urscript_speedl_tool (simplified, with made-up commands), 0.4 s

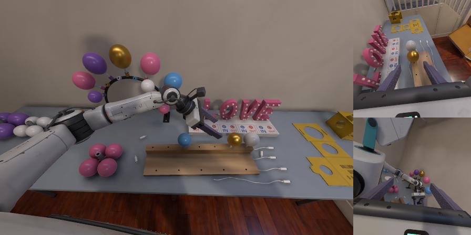R 234 88 55, -84 7 54, 51 -25 83, 128. L 173 397 333, 76 65 -2, -3 1 -100, 78. Base. Head 9 45. Camera 598, 0 71 71, 100 0 0

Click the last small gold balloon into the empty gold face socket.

right: speedl(in_tool([0.000, 0.000, 0.000, 0.00, 0.00, 0.00]), a=5)
right: rq_move(0)
left: speedl(in_tool([0.018, 0.011, 0.075, -0.01, 0.01, -0.01]), a=5)
left: rq_move(99)
set_base([0.000, 0.000, 0.000])
set_head([0.00, 0.00])
